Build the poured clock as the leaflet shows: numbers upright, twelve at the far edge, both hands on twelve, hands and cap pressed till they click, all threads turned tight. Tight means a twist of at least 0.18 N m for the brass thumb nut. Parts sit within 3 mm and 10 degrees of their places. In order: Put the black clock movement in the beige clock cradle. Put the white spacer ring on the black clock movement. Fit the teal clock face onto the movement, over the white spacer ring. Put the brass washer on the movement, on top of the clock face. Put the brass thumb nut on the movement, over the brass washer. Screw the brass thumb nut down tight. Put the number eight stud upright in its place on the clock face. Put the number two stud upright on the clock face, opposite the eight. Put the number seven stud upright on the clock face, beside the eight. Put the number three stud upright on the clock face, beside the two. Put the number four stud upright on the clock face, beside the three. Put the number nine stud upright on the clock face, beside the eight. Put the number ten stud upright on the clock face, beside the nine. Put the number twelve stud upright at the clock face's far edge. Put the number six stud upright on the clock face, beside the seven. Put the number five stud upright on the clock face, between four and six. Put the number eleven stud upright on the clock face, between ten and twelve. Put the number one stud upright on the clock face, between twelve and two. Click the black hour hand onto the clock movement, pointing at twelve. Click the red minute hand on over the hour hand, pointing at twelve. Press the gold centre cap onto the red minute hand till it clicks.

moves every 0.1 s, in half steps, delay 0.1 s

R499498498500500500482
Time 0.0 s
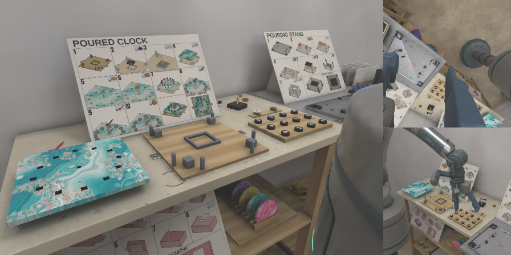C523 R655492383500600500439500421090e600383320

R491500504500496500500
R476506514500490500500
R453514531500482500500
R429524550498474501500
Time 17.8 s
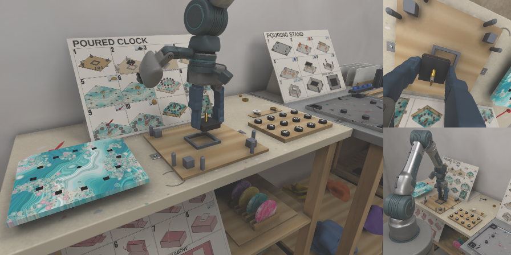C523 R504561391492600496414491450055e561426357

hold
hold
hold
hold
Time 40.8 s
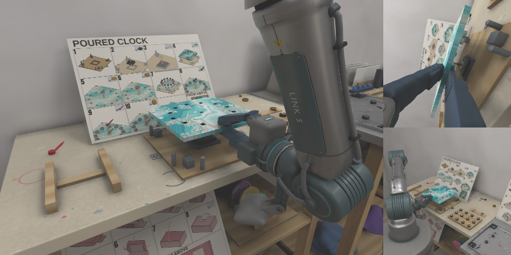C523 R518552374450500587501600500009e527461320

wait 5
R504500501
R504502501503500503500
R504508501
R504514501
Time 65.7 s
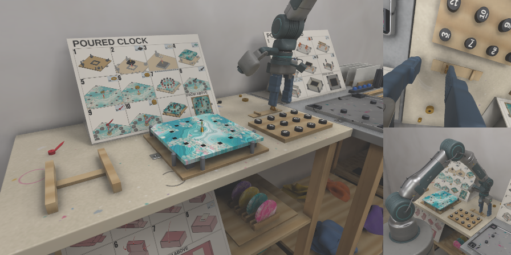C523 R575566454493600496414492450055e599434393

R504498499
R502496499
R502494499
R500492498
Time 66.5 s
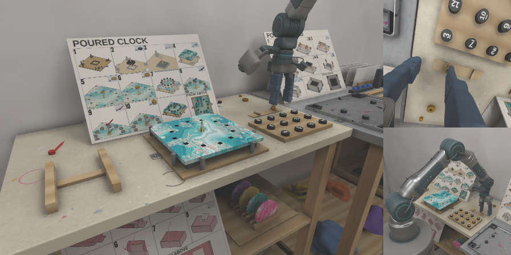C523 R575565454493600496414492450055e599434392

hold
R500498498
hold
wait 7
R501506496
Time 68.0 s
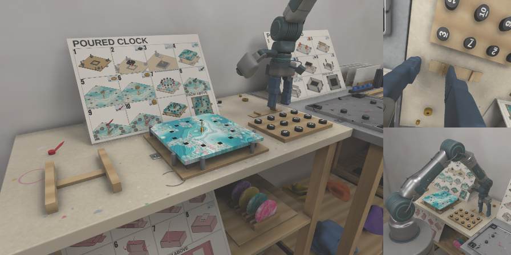C523 R574568453493600496414492450055e598435393

R502502499
R502498499
hold
hold
R504496499
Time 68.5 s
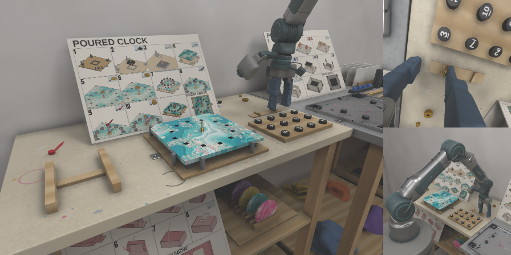C523 R574569454493600496414492450055e598436394

R508496502
R510496502
R510498502
hold
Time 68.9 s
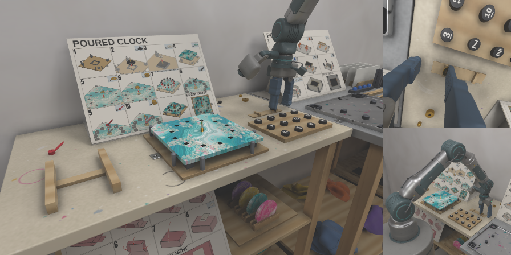C523 R575569454493600496414492450055e599436394

hold
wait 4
R502498499
R504498499
hold
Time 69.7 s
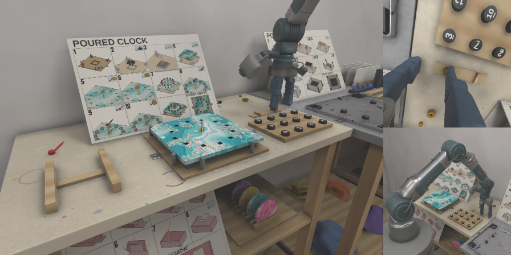C523 R576569455493600496414492450055e599436394

R500496498500502500495
R499492498499502504500
R497488495498500508483
R492488492496500509500
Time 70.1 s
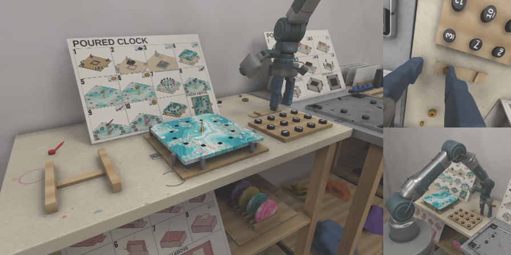C523 R576568455491600496413490451045e600436394

R485492488493500511489
R484498490494500509500
R488500491496500507500
hold
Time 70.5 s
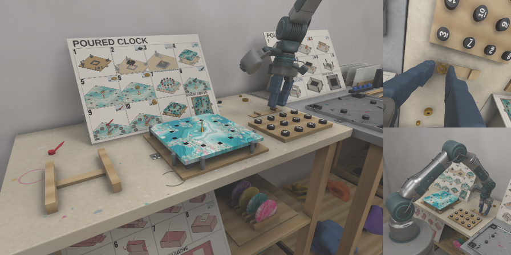C523 R573568453485599491414483451028e601436395

hold
R500498498
R500498498
hold
hold
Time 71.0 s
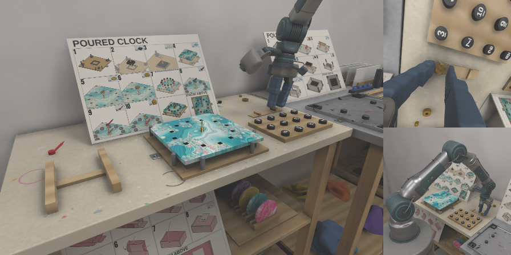C523 R573568453484598491414482452028e601436395

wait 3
R502504499
R502510499500498502500
R502512499
R500510498500500500496
hold
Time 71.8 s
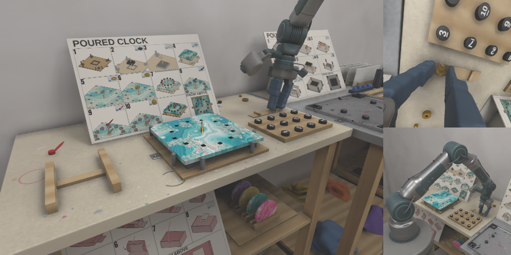C523 R573570453483598490415481451028e601438396

R500502498
hold
R500500498
hold
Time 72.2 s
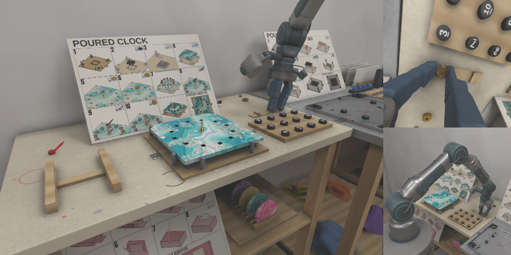C523 R573571453484598491415481451024e601439396

hold
R500498498
R502498499
hold
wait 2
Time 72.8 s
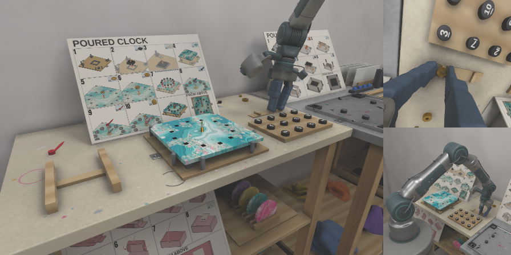C523 R574571453484598491415481451023e601439397

R500498498500500500496
hold
hold
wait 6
R500496498502500500495
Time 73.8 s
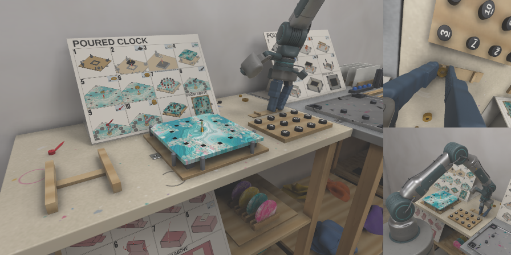C523 R574571454484598491415481451020e601439397

hold
hold
hold
hold
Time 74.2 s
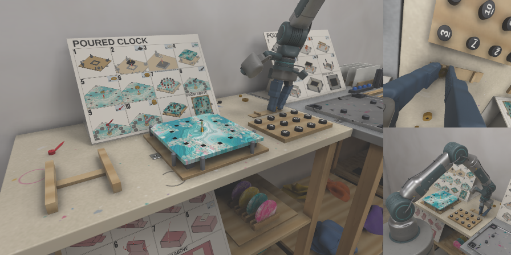C523 R574571454483598491415481451015e601438396

hold
hold
hold
hold
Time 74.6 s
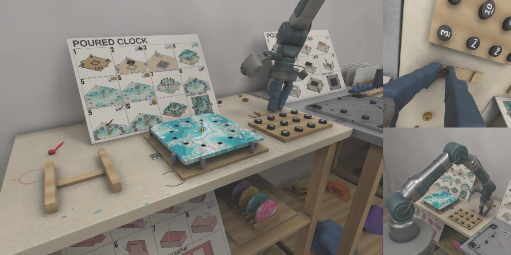C523 R574571454483598491415481451015e601438396

hold
hold
R501498496
hold
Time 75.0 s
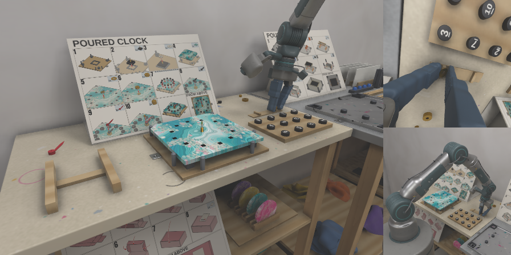C523 R574571454483598491415481451015e601438396

hold
hold
hold
hold
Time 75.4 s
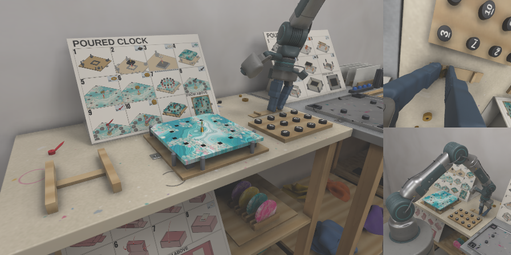C523 R574571453483598491415481451015e601438396

hold
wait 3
R500496498501500494505
R500496498505500489513
R500498498508500485500
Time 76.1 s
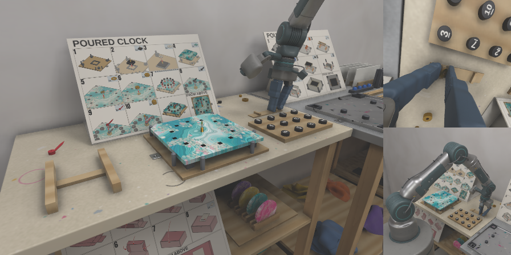C523 R574571454486599492414484451015e601438396

R500498498507500487500
R502498499506500493500
R504498499
R506496500
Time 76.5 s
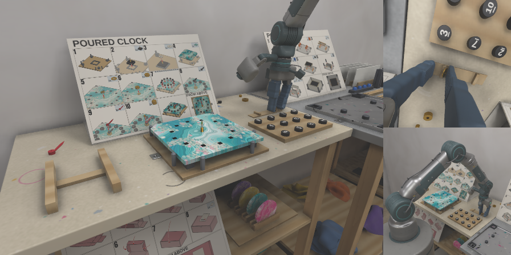C523 R574571454493600497413492450028e598437395

R506496500
hold
hold
R499496498
R497496497
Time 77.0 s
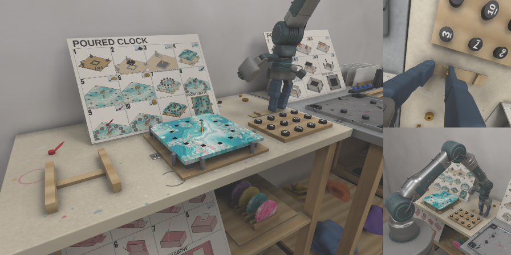C523 R575571454493600497414492450028e599437395

R497488497
R499484496
R501486496
hold
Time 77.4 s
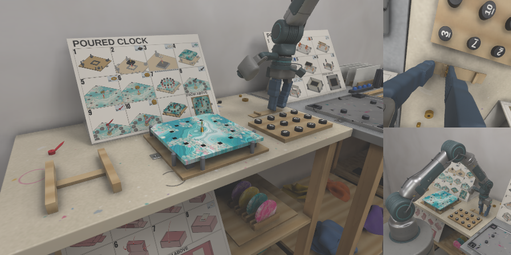C523 R574570454493600497413492450028e599436394

hold
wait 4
R502496499
R506496501
R510496502
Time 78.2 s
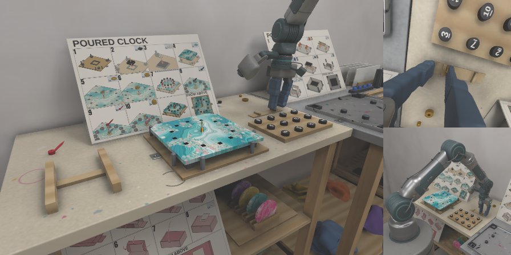C523 R575569454493600497414492450028e599436394

R510498502
R508498502
R504498501
R502498499
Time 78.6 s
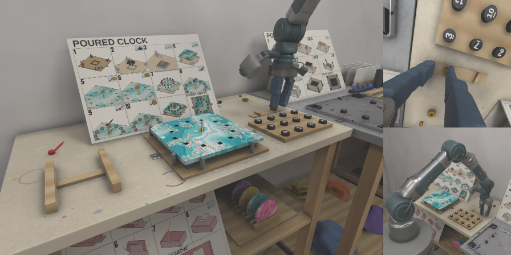C523 R576569455493600497413492450028e600436394

hold
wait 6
R500496498
R499492496500500502500
R497488495497500503500
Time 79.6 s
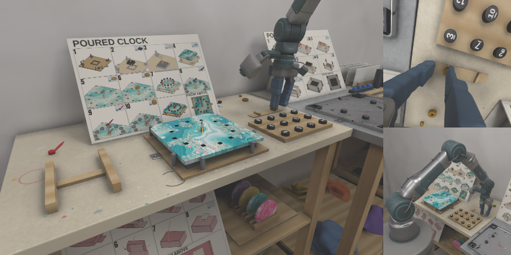C523 R576569455493600497414492450028e600436394

R492488492497500505500
R486494490496500507500
R484498490496500507500
R490500491497500505500
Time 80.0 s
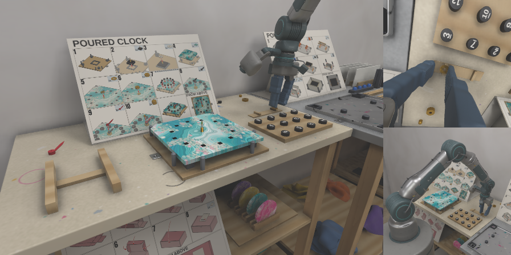C523 R575568454489599494414488451028e600435394

R495500495
R499498496500500502500
hold
R500496498
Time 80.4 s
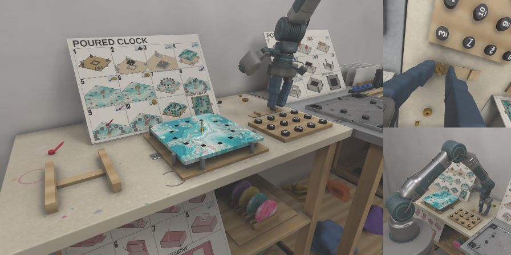C523 R573568453487599493414485451028e600436394

hold
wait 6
R502504499
R502510499
R502512499
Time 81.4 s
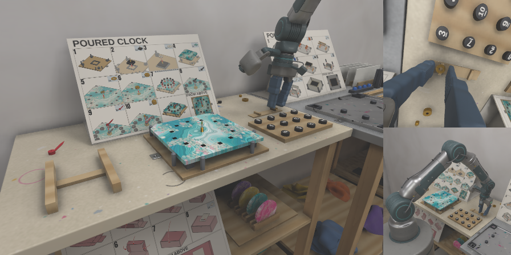C523 R573568453486599493414485451028e600436395

R500510498500500500497
R501506496
R501502496
R500500498
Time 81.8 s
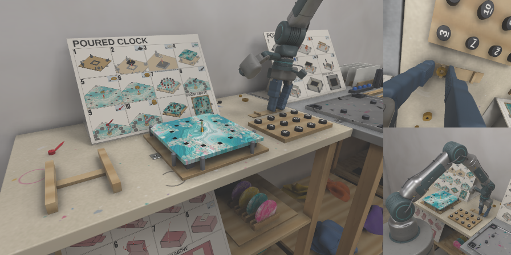C523 R574571453487599492414484451026e600438396

hold
R500498498
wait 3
R502498499
hold
R502498499
hold
hold
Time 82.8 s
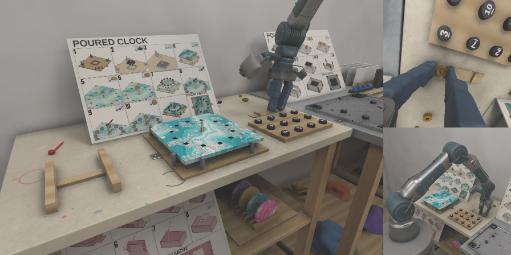C523 R574571453486599492414484451025e600438396

R502498499502500500494
hold
R500498498500500500500
hold
hold
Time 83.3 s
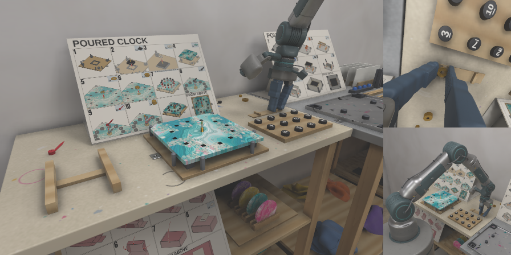C523 R574571454486599493414484451020e601438396

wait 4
R500494498
R500490498
hold
hold
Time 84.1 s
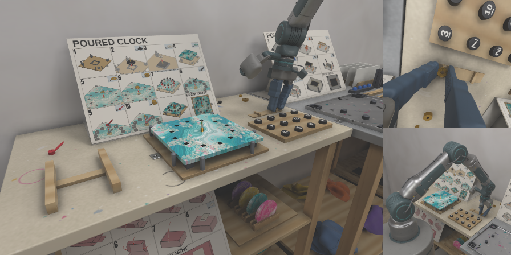C523 R574571454486599493414484451020e601438396

hold
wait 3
R501492496
R501486496
R500476498
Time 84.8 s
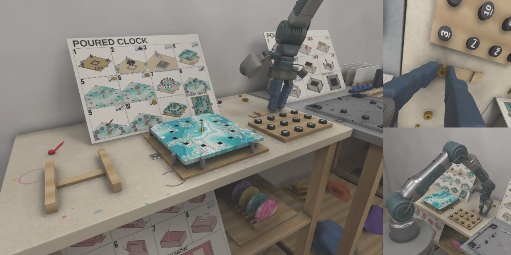C523 R574570454486599492414484451020e601437395

R499470496
R492468490
R481472479
R462476463
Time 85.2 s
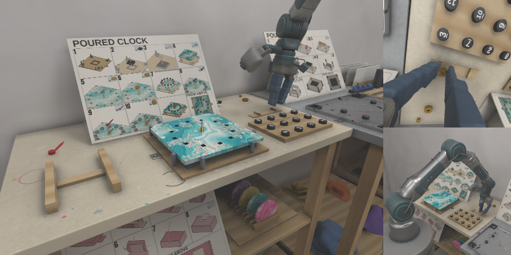C523 R573565453486599493414484451020e601434393

R445480449
R435484438
R433484437
R434484436
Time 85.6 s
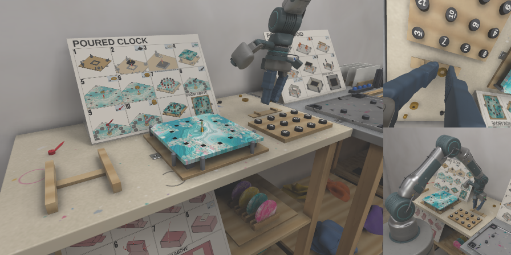C523 R563561443486599493414485451020e595428387

R434484436
R432484435
R432484437
R432484437
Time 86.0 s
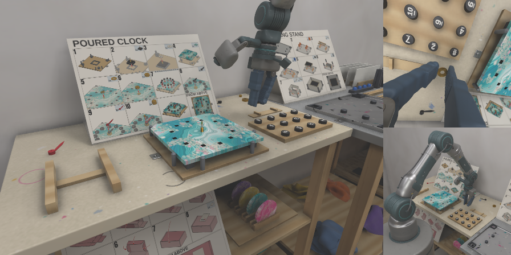C523 R549559430486599493414485451020e588424379

R432484435
R434484434
R434484436
R432484437
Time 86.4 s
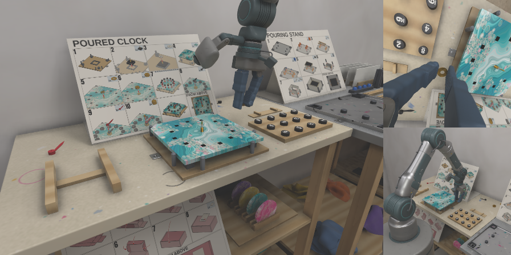C523 R534556416487599493414485451020e581421371

R432486437
R432486435
R434486436
R435492440
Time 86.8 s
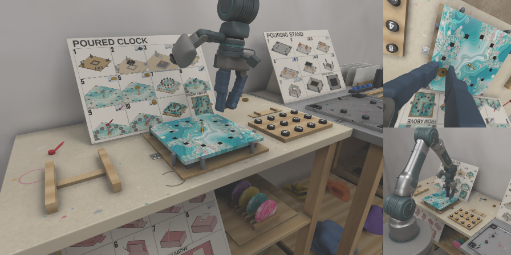C523 R520553403487599493414485451020e574419363

R439502447
R454510461
R471512476
R488508489
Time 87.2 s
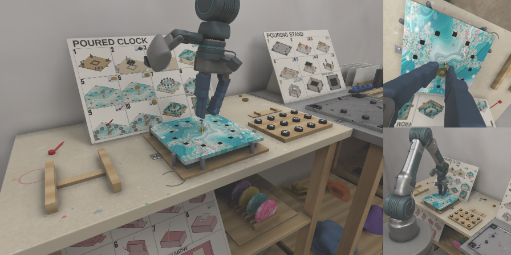C523 R507554392487599493414485451020e567420357

hold
hold
hold
hold
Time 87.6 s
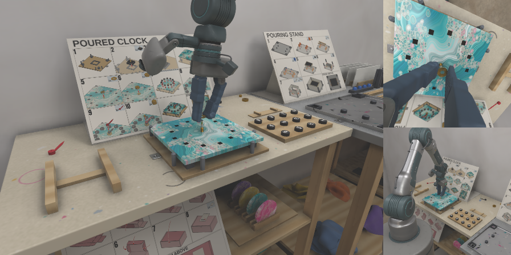C523 R506555390486599493414484451020e566421357

hold
R502498500
hold
R502498500
hold
hold
R502498499
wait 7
R502500499
R502504499
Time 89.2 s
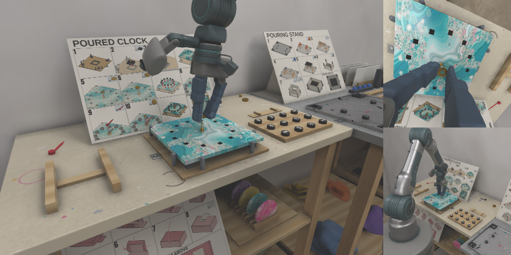C523 R506555391486599493414484451020e566421357

R502510499
R502518499502500499500
R502524499
R503520497500500500500
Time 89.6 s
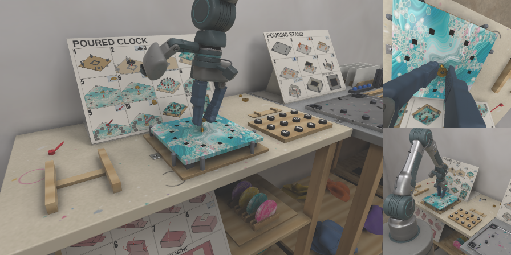C523 R506558391487599493414485451020e565422358

R502512499
hold
hold
hold
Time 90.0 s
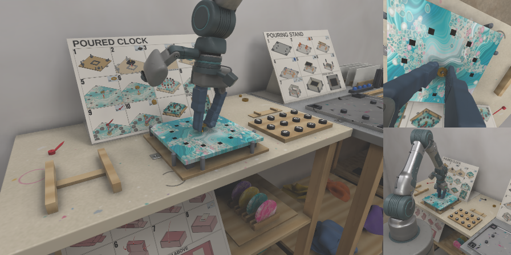C523 R506561391487599493414485451020e564424359

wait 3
R500500498
R500502498
R500504500
R502504500
R502504499
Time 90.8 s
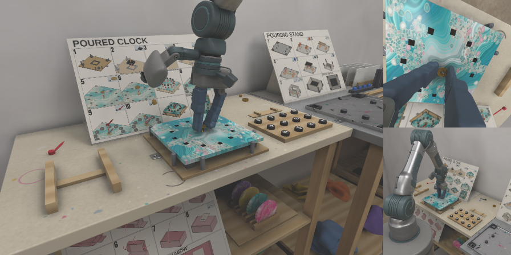C523 R506562391487599493414485451020e563425359

R502502499
hold
hold
R500498498
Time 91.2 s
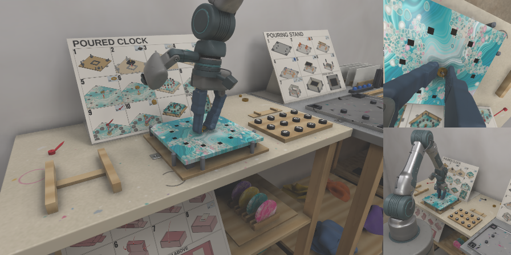C523 R506563391487599493414485451020e563425359

hold
hold
hold
R502498499500500500506
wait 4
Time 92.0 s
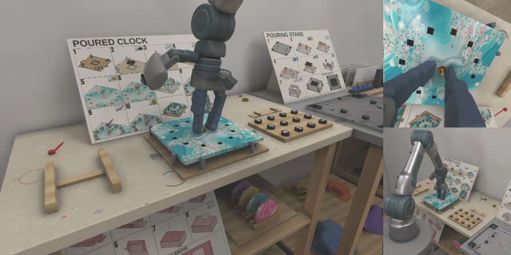C523 R506563390487599493414485451026e563425359

hold
R500494500
R500488500
R499474498
R500458500500500500512
R505448514
